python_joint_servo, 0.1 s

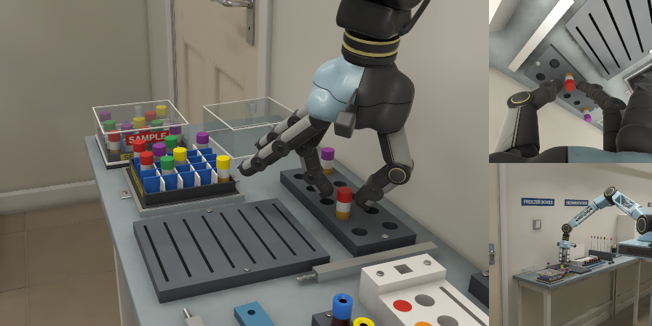R joints 32 63 44 90 -44 44 -108, 806 -11 60, 3 16 -99, -68 73 9, 27, tips 0 -26 176, 30 122 159, 0 24 178, -30 125 157. Torso joints 592. Camera 439 -536 370, 36 84 -41, 92 -39 1
arm.servo_j([0.565, 1.102, 0.762, 1.564, -0.763, 0.765, -1.877])
arm.gripper.move(0.027)
arm.move_thumb(0.000, -0.026, 0.176)
arm.move_index(0.030, 0.122, 0.159)
arm.move_middle(0.000, 0.024, 0.178)
arm.move_ring(-0.030, 0.125, 0.157)
torso.move(0.592)

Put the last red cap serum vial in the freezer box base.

arm.servo_j([0.565, 1.102, 0.762, 1.565, -0.763, 0.764, -1.877])
arm.gripper.move(0.019)
arm.move_thumb(0.000, -0.021, 0.176)
arm.move_index(0.030, 0.124, 0.157)
arm.move_middle(0.000, 0.020, 0.178)
arm.move_ring(-0.030, 0.124, 0.158)
